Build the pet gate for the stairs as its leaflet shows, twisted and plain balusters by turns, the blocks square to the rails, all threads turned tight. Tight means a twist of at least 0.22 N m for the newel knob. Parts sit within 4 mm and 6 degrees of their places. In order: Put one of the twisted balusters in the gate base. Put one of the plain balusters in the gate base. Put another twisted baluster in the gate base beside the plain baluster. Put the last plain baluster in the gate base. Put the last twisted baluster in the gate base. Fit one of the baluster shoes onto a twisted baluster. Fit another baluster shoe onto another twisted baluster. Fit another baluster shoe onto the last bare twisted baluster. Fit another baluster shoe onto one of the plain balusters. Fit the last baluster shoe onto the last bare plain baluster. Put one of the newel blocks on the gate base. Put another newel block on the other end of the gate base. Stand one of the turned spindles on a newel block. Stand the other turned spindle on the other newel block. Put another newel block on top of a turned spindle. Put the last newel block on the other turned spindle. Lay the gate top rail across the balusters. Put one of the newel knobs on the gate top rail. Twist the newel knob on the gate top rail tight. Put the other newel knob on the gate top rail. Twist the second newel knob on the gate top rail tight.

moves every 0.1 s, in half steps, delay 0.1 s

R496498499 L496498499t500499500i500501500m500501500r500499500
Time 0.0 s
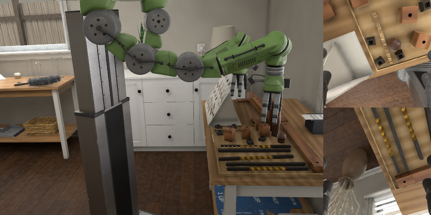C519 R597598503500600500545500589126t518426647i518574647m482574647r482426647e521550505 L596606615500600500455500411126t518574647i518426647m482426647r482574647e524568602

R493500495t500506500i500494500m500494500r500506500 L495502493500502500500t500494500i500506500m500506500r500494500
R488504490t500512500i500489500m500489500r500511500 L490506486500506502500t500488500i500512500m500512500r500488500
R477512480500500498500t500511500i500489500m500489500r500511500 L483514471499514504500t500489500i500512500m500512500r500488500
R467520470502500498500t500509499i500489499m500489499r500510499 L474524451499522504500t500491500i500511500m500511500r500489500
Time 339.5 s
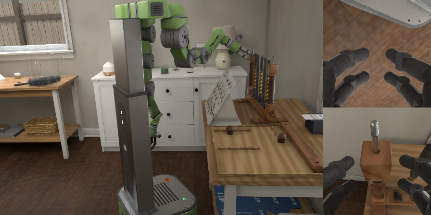C519 R643582746582557502501501400058t519463647i518537647m482537647r482463647e552568682 L462739731469593483434466433020t518518646i518482646m482482646r482518646e469618699

R462482496
R478488497
R490496498
hold
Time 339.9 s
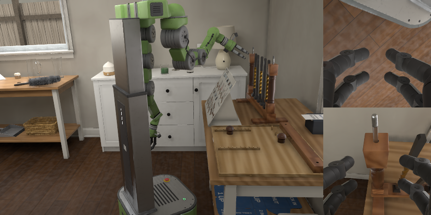C519 R636579745582557502501501400058t519463647i518537647m482537647r482463647e548569681 L462739731469593483434466433020t518518646i518482646m482482646r482518646e469618699

hold
hold
B499499501
B497497507
B493493520
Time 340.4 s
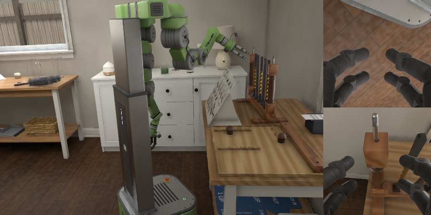C519 R636579746582557501501501400058t519463647i518537647m482537647r482463647e548569681 L461739731469593483435466433020t518518646i518482646m482482646r482518646e469618699

B488488535
B484482549
B480478560
L499498497 B478475568
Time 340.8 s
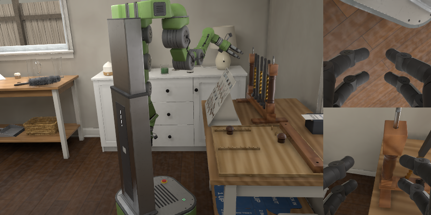C519 R625579754581557509510500401058t519463647i518537647m482537647r482463647e544569682 L453740724470593480441466427020t518518646i518482646m482482646r482518646e463618692

B476474573
B476473574
B477474573
B479475569
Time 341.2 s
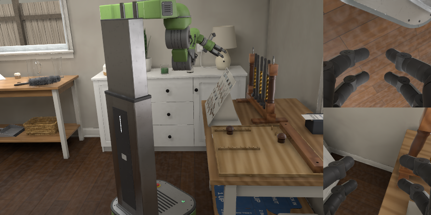C519 R598579768578557526531501405058t519463647i518537647m482537647r482463647e534569681 L436739703475593474458466416020t518518646i518482646m482482646r482518646e453618675

B481478561
B483482550
B487487537
B492492524
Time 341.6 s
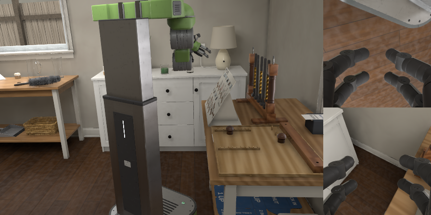C519 R572579777572557540548501412058t519463647i518537647m482537647r482463647e525569680 L425739683480593470474466410020t518518646i518482646m482482646r482518646e447618658

hold
hold
hold
hold
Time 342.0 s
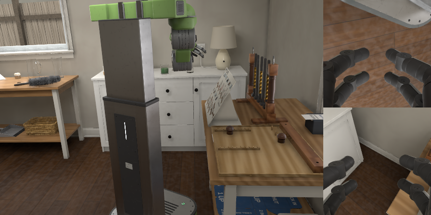C519 R566579778570557543552501414058t519463647i518537647m482537647r482463647e523569679 L423739678482593470478466409020t518518646i518482646m482482646r482518646e446618654

hold
hold
hold
hold
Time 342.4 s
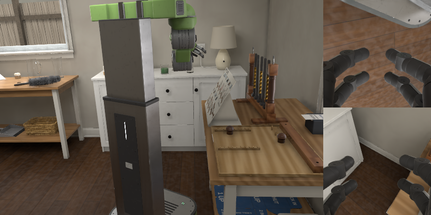C519 R566579778570557543552501414058t519463647i518537647m482537647r482463647e523569679 L423739678481593470478466409020t518518646i518482646m482482646r482518646e446618654

hold
hold
R501498496
R510492493500502503500t500499500i500501500m500501500r500499500
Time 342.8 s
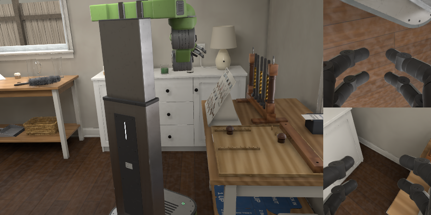C519 R566579778570557543552501414058t519463647i518537647m482537647r482463647e523569679 L423739678481593470478466409020t518518646i518482646m482482646r482518646e446618654

R524486489502504507500
R548476481505506513500
R568468474505510518500
R584456466506512522500
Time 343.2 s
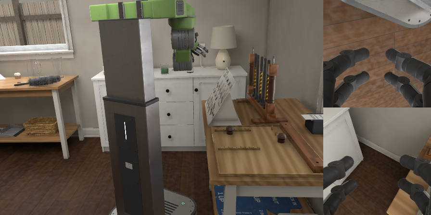C519 R571577776568560542549504413060t519462647i518538647m482538647r482462647e526568679 L423739678482593470478466409020t518518646i518482646m482482646r482518646e446618654

R592450460508514527500
R595448454508512527500
R593448450509512525500
R590450445509512522500
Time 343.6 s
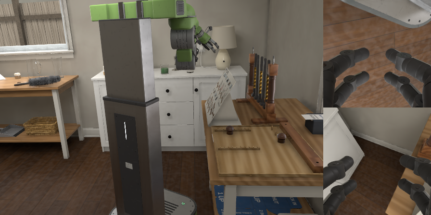C519 R590567769560570539539517410060t519462647i518538647m482538647r482462647e538562678 L423739678481593470478466409020t518518646i518482646m482482646r482518646e446618654

R589454440509510522500
R589458438511510521500
R590462433509512520500
R587470428509512517500
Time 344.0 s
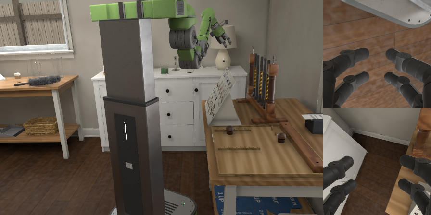C519 R609558757551576540528529409060t519462647i518538647m482538647r482462647e552556675 L423739678481593470478466409020t518518646i518482646m482482646r482518646e446618654

R584476425508512515500
R582482424506514514500
R581488420506514514500
R577498418507516512500
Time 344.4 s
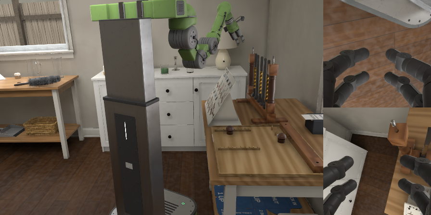C519 R627553742546579540516537409060t519462647i518538647m482538647r482462647e564552668 L423739678481593470478466409020t518518646i518482646m482482646r482518646e446618654

R575504417506516511500
R572510414503518511500
R571516413503518511500
R566522412502520510500
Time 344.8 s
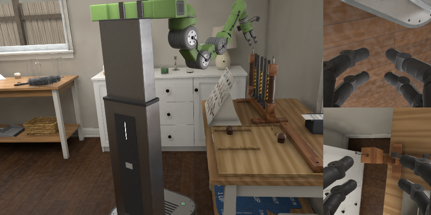C519 R644554724543582538501542409060t519462647i518538647m482538647r482462647e574552659 L423739678481593470478466409020t518518646i518482646m482482646r482518646e446618654

R562524410500520511500
R559528410500520511500
R555532409502522510500
R551538408499522510500
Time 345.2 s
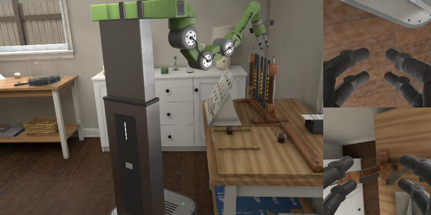C519 R658559705541585534485543411060t519462647i518538647m482538647r482462647e582554650 L424739678481593470478466409020t518518646i518482646m482482646r482518646e446618654

R548540408499522510500
R544542407499522510500
R539542405499524510500
R534544406499524510500
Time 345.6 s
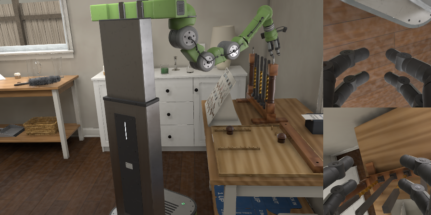C519 R668568685539588527467541415060t519462647i518538647m482538647r482462647e587557641 L424739678481593470478466409020t518518646i518482646m482482646r482518646e446618654

R531546406499524510500
R527548404499524510500
R524548402499524510500
R519550403499524510500
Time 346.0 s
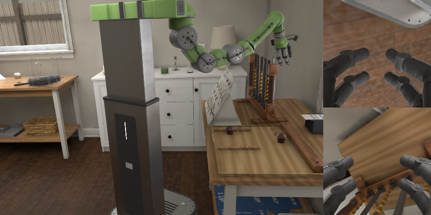C519 R676579665536591520450537422060t519462647i518538647m482538647r482462647e590561632 L424739678481593470478466409020t518518646i518482646m482482646r482518646e446618654

R514550403498524511500
R510552402498524511500
R507552402499526510500
R502552404499526510500
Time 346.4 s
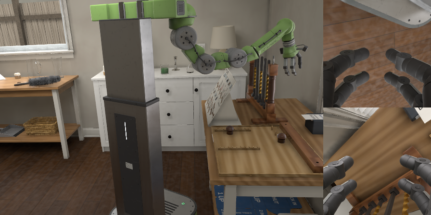C519 R680590644531594513434532432060t519462647i518538647m482538647r482462647e591565623 L424739678481593470478466409020t518518646i518482646m482482646r482518646e446618654

R498552402499524510500
R493554403499524510500
R490554403498526511500
R486552404498526511500
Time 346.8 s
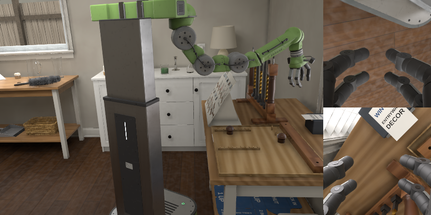C519 R680602623526596508420526446060t519462647i518538647m482538647r482462647e591569614 L424739678481593470478466409020t518518646i518482646m482482646r482518646e446618654

R480552404499526510500
R476554406499526510500
R473554406499528510500
R469552408500528511500
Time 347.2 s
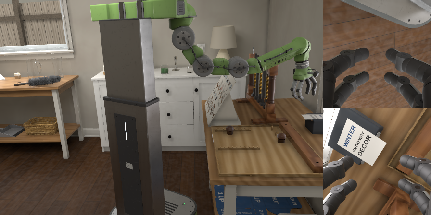C519 R676614602519598503409519462060t519462647i518538647m482538647r482462647e590573606 L424739678481593470478466409020t518518646i518482646m482482646r482518646e446618654

R463552408500526511500
R459554409500526511500
R456554412500528511500
R452552414500528511500
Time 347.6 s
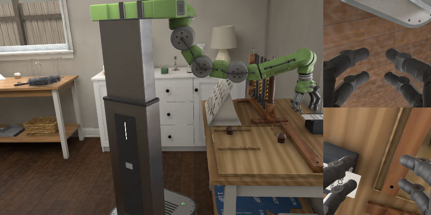C519 R669626583511599501402511481060t519462647i518538647m482538647r482462647e587577598 L424739678481593470478466409020t518518646i518482646m482482646r482518646e446618654

R449550417500528511500
R449546425500526508500
R454540438500522508500
R466528457500514506500
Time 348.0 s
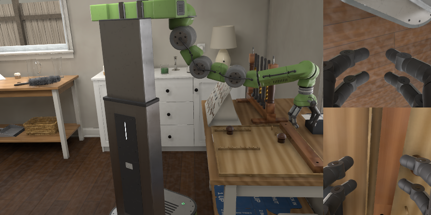C519 R659637565503600500400503502060t519462647i518538647m482538647r482462647e584581590 L424739678481593470478466409020t518518646i518482646m482482646r482518646e446618654

R479516475499508504500
R488506489499504501500
hold
hold
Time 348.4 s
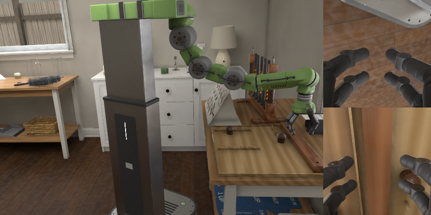C519 R654642558500600500400500509060t519462647i518538647m482538647r482462647e582583587 L423739678481593470478466409020t518518646i518482646m482482646r482518646e446618654

hold
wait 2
R499498504
R497496506
hold
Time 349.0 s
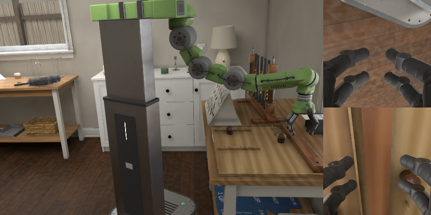C519 R654642559500600500400500509060t519462647i518538647m482538647r482462647e582583588 L424739678481593470478466409020t518518646i518482646m482482646r482518646e446618654

hold
hold
R497506500
R497512500
R497524500
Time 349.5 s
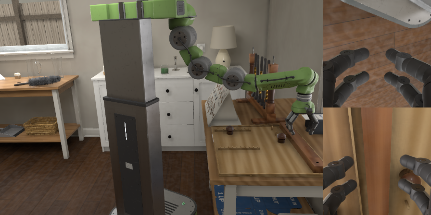C519 R653642559500600500400500509060t519462647i518538647m482538647r482462647e582583588 L424739678481593470478466409020t518518646i518482646m482482646r482518646e446618654

R497534500
R497540500500502500500
R497538500
R497532500
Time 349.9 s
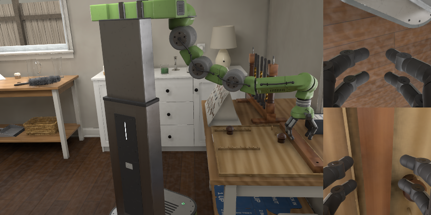C519 R653649559500600500400500510060t519462647i518538647m482538647r482462647e582585588 L424739678481593470478466409020t518518646i518482646m482482646r482518646e446618654

R499522501
R499512501
R497506500
hold
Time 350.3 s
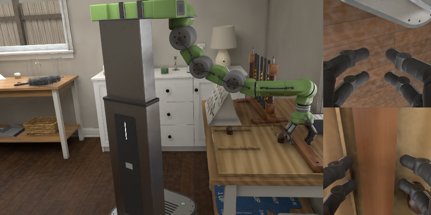C519 R653655559500600500401500510060t519462647i518538647m482538647r482462647e582586588 L424739678481593470478466409020t518518646i518482646m482482646r482518646e446618654

hold
hold
Rt500506500i500494500m500494500r500506500
Rt500511500i500489500m500489500r500511500
Rt500512500i500488500m500488500r500512500
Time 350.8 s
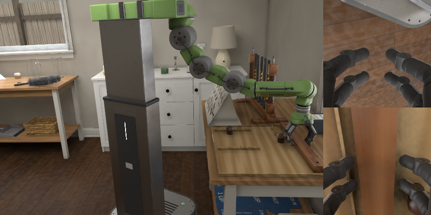C519 R653655559500600500401500510054t519465647i518535647m482535647r482465647e582587588 L424739678481593470478466409020t518518646i518482646m482482646r482518646e446618654

Rt500505499i500493499m500493499r500507499
Rt500514496i500480494m500480494r500521494
Rt500526490i500464484m500464484r500536484
Rt500532486i500457478m500457478r500544478
Ri500458479
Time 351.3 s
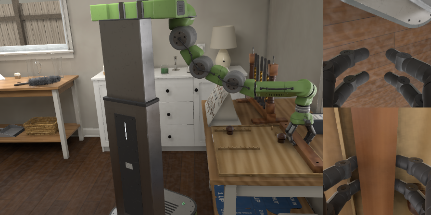C519 R653655559500600500401500510040t519472646i518528646m482528646r482472646e582587588 L424739678481593470478466409020t518518646i518482646m482482646r482518646e446618654

R499494501t500530487m500458479r500542479
R499490501
R500480500
R499468499
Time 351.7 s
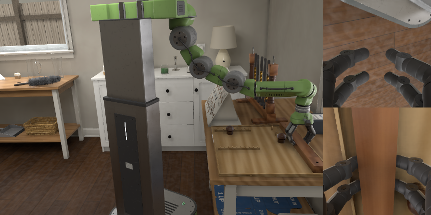C519 R653655559500600500401500510039t519473646i518528646m482528646r482473646e582587588 L424739678481593470478466409020t518518646i518482646m482482646r482518646e446618654

R499460499
R497458500
R497464500
R497476500
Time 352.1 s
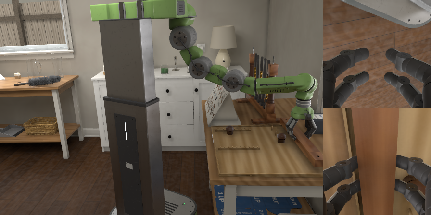C519 R653648559500600500401500510039t519473646i518528646m482528646r482473646e581585588 L424739678481593470478466409020t518518646i518482646m482482646r482518646e446618654

R499484501
R499492501
hold
hold
hold
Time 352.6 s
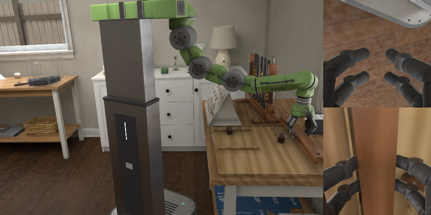C519 R653646559500600500401500510039t519473646i518528646m482528646r482473646e582584588 L424739678481593470478466409020t518518646i518482646m482482646r482518646e446618654

R497492500 L499498501
R497482500e503482500 L499488501e500488500
R497470500e503466500 L499474499e500472500
R497456500e503456500 L499462499e500460500
R497448500e503454500 L497454500e501456493
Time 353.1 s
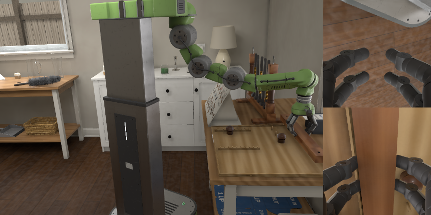C519 R654643559500600500401500510039t519473646i518528646m482528646r482473646e582581588 L424736678481593470478466409020t518518646i518482646m482482646r482518646e446615654

R497440500e503452500 L499446501e504456487
R497446500e503454500 L499452499e503456491
R497452500e503456500 L499458499e500456500
R497452500e503456500 L497458500e500456500
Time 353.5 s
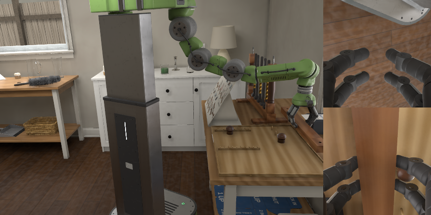C519 R653632559500600500401500510039t519473646i518528646m482528646r482473646e582572588 L424726678481594470478466409020t518518646i518482646m482482646r482518646e446605652

R499450501e503454500 L499456501e499456499
R497452500e503454500 L500458500e500456500
R497452500e503454500 L499458499e500456500
R497452500e503454500 L497458500e500456500
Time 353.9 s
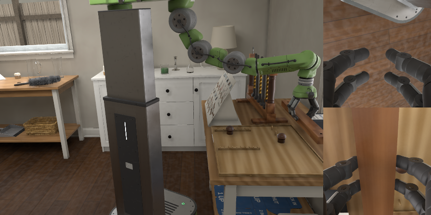C519 R653623559500600500401500510039t519473646i518528646m482528646r482473646e582562588 L424716678481593470478466409020t518518646i518482646m482482646r482518646e446596653

R497452500e503454500 L497456500e501456499
R497452500e503454500 L499456501e500456500
R497454500e503456500 L500460500e499456501
R496462502e503458500 L497470500e498460511
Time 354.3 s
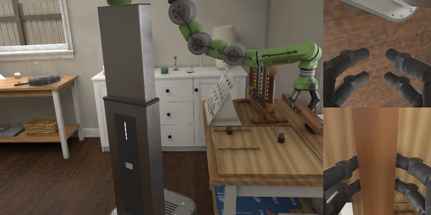C519 R653614559500600500401500510039t519473646i518528646m482528646r482473646e582553588 L424707678481593470478466409020t518518646i518482646m482482646r482518646e446587653

R496476502e503470500 L497482500e498472511
Re503488500
hold
hold
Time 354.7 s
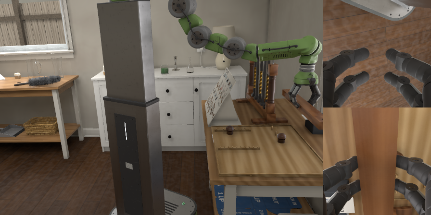C519 R653609559500600500401500510039t519473646i518528646m482528646r482473646e581547588 L424703678481593470478466409020t518518646i518482646m482482646r482518646e446581655

hold
hold
R502488510
R508484524499498499500
